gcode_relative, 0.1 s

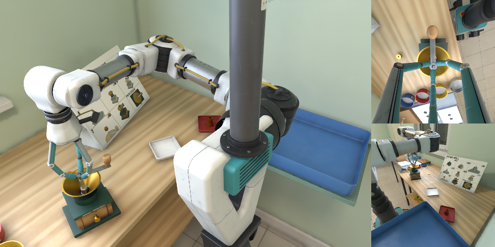R 421 172 180, 0 0 -100, -73 68 0, 16, tips 0 -14 198, 13 7 199, -13 7 198. Base. Camera -174 364 788, 54 -58 -61, -73 -68 0

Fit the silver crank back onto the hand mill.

G91 G1 X-0.1 Y-0.1 Z-2.6 A0.0 B0.0 C0.0 S1.3
